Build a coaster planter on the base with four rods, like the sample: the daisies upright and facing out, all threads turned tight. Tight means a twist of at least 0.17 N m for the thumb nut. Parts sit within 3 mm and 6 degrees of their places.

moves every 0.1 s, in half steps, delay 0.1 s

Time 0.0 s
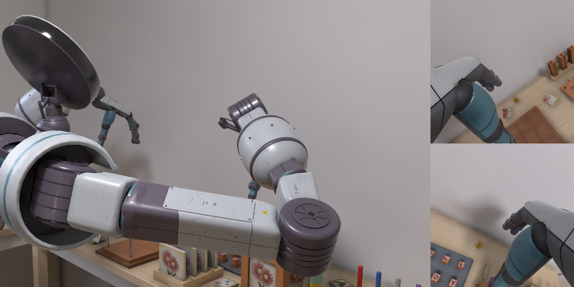C511 R543604622500600500577500564119t521486652i530630654m506630655e547594502 L418592731500600499423499436119t521514652i530370654m506370654e304601702

hold
R500496500 L500496500
R500488500e499506508 L500488500e493478498
R500476500e496506514 L500476500e486462496
R499466498e493496513 L499464498e488452494
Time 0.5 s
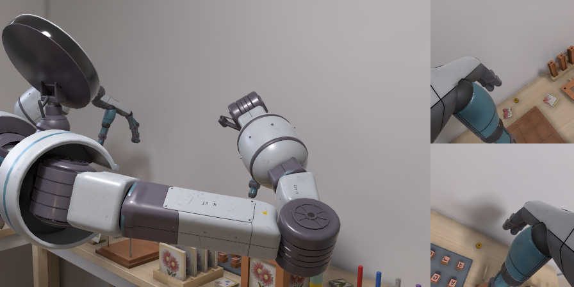C511 R543602622500600500577500564119t521486652i530630654m506630655e547594502 L418590731499600499423499436119t521513652i530370654m506370654e304600702

R499456498e493484511 L499458498e489446496
R500448500502500499500e494478515 L500450500502500499500e492442496
R500444500e495474517 L500444500e497444500
R500450500e494472512 L500448500e500452500
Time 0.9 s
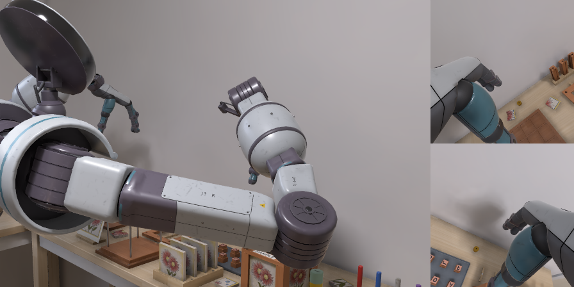C511 R543591622500600501577499564119t521486652i530630654m506630655e546591505 L418580731500600500423500436119t521514652i530370654m506370654e302588701

R500456500e495468509 L500454500e499458498
R500460500e494468505 L500460500e499460498
R500458500e494468505 L500458500e500462497
R500454500e492464506 L500456500e500460497
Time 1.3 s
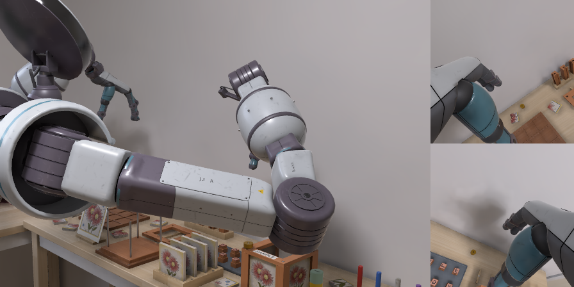C511 R543582622500600500577500564119t521486652i530630654m506630655e544585507 L418570731500600500423500436119t521514652i530370654m506370654e302578701

R500452500e492460503 L500452500e500456497
R498456501e491460502 L500456500e498456497
R497456500500500497500e490462500 L499456498e499458496
R499454498e490460500 L499454498502500499500e498458494
